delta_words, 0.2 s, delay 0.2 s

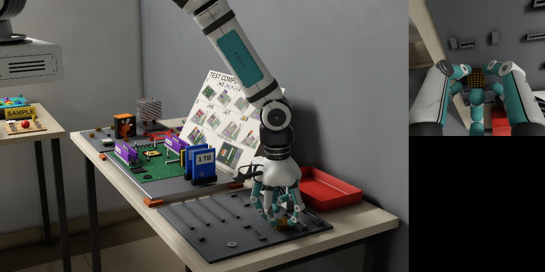R 177 511 1037, 8 100 3, 55 -7 83, 42, tips 0 -29 147, 27 -9 147, 21 30 146, 12 -17 93, -35 -12 147. Base. Camera 555, 0 29 96, 100 0 0

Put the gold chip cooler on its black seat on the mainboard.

R left 1 down 14 near 1 ccw 1 close 1t500500500i500500500m500500500r500500501l500501500
